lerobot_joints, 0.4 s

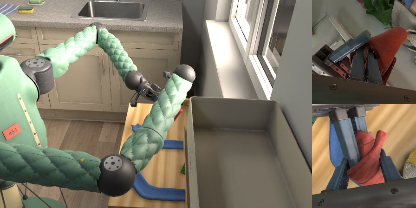R joints 90 -3 -81 82 -72 91 -67, 628 350 140, -33 17 -93, 45 89 0, 47. L joints 86 92 -93 141 13 -24 -68, 629 346 157, 88 -44 -20, 24 76 -60, 4. Torso joints 463. Camera 897 -750 933, -23 79 -56, 96 29 3
{"right_j1.pos": 90.3, "right_j2.pos": -3.0, "right_j3.pos": -80.7, "right_j4.pos": 82.2, "right_j5.pos": -71.5, "right_j6.pos": 90.6, "right_j7.pos": -66.7, "right_grip.pos": 42, "left_j1.pos": 86.0, "left_j2.pos": 92.1, "left_j3.pos": -93.2, "left_j4.pos": 141.2, "left_j5.pos": 12.7, "left_j6.pos": -23.5, "left_j7.pos": -67.8, "left_grip.pos": 3, "t1.pos": 462.6}

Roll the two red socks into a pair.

{"right_j1.pos": 90.3, "right_j2.pos": -2.9, "right_j3.pos": -80.7, "right_j4.pos": 82.2, "right_j5.pos": -71.5, "right_j6.pos": 90.6, "right_j7.pos": -66.7, "right_grip.pos": 43, "left_j1.pos": 84.6, "left_j2.pos": 92.1, "left_j3.pos": -91.7, "left_j4.pos": 141.1, "left_j5.pos": 13.3, "left_j6.pos": -23.5, "left_j7.pos": -83.4, "left_grip.pos": 0, "t1.pos": 462.6}
